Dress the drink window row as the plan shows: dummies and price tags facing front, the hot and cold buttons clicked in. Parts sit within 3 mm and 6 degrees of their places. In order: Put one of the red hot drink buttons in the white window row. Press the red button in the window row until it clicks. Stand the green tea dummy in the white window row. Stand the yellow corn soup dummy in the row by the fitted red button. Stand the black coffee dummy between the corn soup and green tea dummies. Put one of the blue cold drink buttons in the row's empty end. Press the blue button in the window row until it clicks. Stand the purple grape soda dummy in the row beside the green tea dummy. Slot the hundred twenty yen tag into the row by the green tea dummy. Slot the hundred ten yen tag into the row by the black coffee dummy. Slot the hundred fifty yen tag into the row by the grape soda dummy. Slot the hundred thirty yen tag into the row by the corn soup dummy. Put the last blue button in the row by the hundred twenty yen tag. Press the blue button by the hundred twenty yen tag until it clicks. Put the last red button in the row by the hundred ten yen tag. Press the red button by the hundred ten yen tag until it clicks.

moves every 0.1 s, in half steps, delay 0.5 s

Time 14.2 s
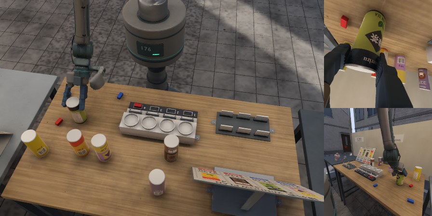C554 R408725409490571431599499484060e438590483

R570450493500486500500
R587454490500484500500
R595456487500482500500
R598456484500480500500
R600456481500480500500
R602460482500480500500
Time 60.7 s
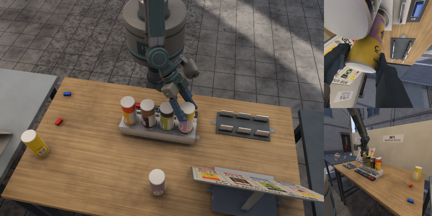C554 R529705395555577466552500586061e490581476

R496514503503498499500
R496518503503498499500
R499514502
R499506502
hold
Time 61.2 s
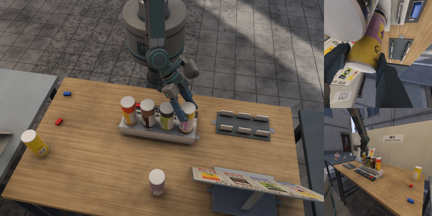C554 R529706395555577467551500586061e490581475

hold
hold
hold
R499498502500500500510
hold
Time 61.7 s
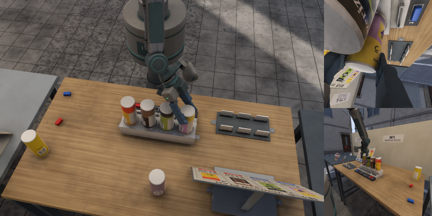C554 R529710395556577469550499587061e490584472

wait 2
R498498504
R499498506
R498494508
R485472517
R469452523
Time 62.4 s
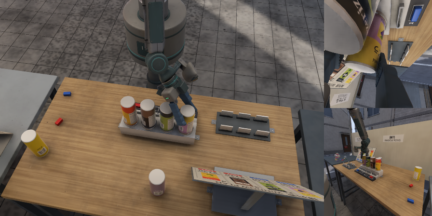C554 R529710395556577469550499587071e490584472

R464448525
R471456519500502500497
R496464505497506501500
R526470492495512502494
R557474483494522504500
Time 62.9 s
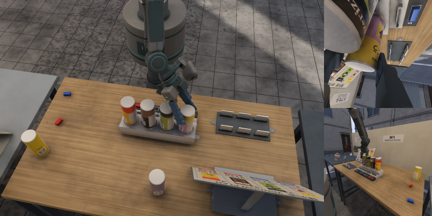C554 R528708397556577469550499587071e489582474

R577476472493530506497
R586488463495532506500
R584500453496534505500
R581512445498536504500
R578518446499534502500
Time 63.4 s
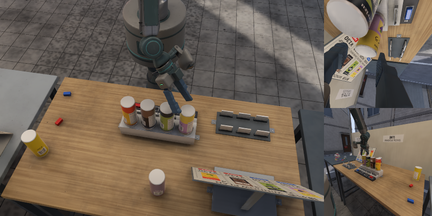C554 R525697399554577465554501584065e488574483

R563516459497528501500
R547512471497520501497
R537510478500516500500
R537512478498516499500
R555522473498520499500
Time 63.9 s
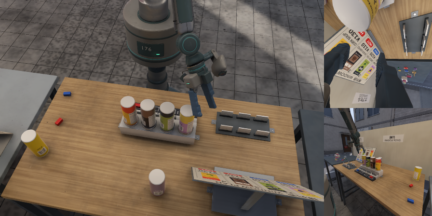C554 R547696387536578448577507564062e505576483

R574532469496528498500
R587542475497532496500
R590544483497532496500
R587544494495532496500
R586546505495530496500
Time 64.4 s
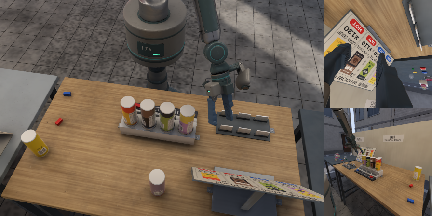C554 R561701378524578442588508547059e517584479

R586548519496530494500
R584550529496530494500
R580550538496528494500
R574550546496528494500
R561544549498524495500
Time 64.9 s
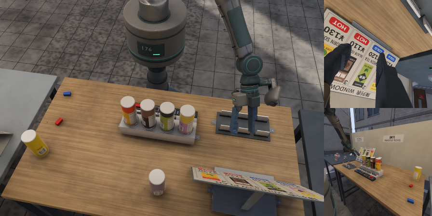C554 R584713372507576436598507519059e537602474

R548536545497518496500
R526520530497512496500
R509506513
hold
hold
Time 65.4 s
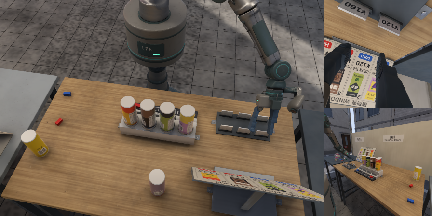C554 R606728380492575434600502491059e556623478

R496498503
hold
R496502498
R494516490499498502500
R493528488
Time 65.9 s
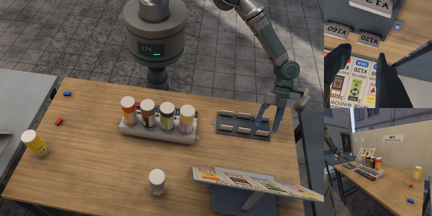C554 R613733386487574434598500481059e562631481

R493528492
R494520499500498500489
hold
R496498505
R496496503
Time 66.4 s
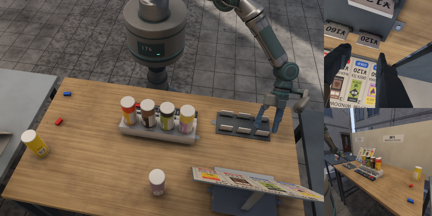C554 R613735385488574434598500482059e562633480

R496496503500500500495
R498496504500500500495
hold
hold
hold
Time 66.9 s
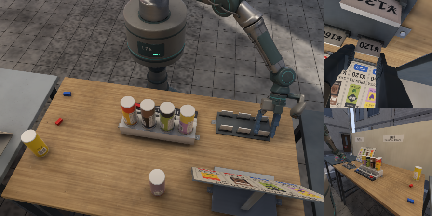C554 R612740383488574434599501483051e562637479

hold
hold
R496494503
hold
hold
R496496503
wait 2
R496484503
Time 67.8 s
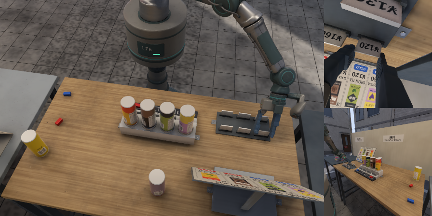C554 R612740383488574434599501483051e562637479

R494470504
R483466512
R470476521
R455482530500502500500
R442486539
R435488544
R433490544
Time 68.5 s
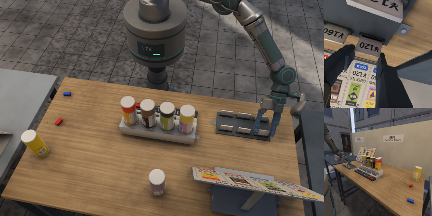C554 R611738383488574434599501483051e561634479

R427490538499502502500
R417490536498504504500
R406488535
R402488535497502501500
R399488532
